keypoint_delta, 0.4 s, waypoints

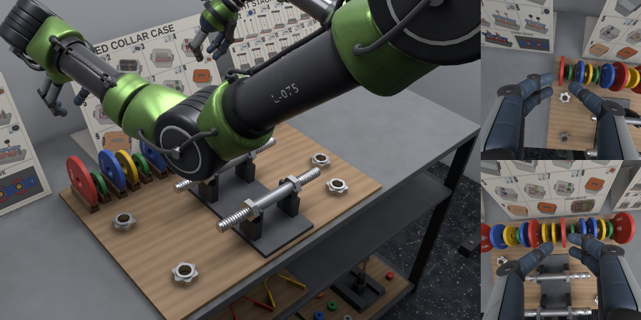R -54 568 1100, -25 93 28, 75 0 66, 21, tips 0 -20 145, 12 19 147, -12 19 147. L -312 566 871, -25 93 28, 75 0 66, 21, tips 0 20 145, 12 -18 147, -12 -18 147. Base. Camera 870, 2 62 78, 100 -4 0

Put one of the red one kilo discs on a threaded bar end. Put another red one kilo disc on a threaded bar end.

R500607500504500502497500496t500500500i500500499m500500499 L501607500503500504496500498t500500500i500500500m500500500 B500500500
